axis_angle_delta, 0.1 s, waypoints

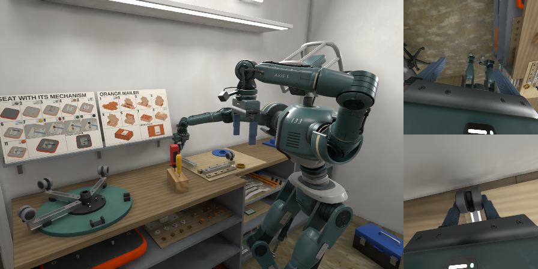R 489 -712 881, 13 -34 -93, -93 -38 1, 47. L 431 213 1202, 0 0 -100, 0 -100 0, 110. Base. Camera 771 931 1408, -26 -93 -25, -96 26 1

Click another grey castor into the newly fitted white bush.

right position: 0.0 0.0 -0.7; rotation: -0.36 -0.90 0.22 0.1; gripper: 3.8
left position: 0.0 0.0 0.0
base: 0.0 0.0 0.0
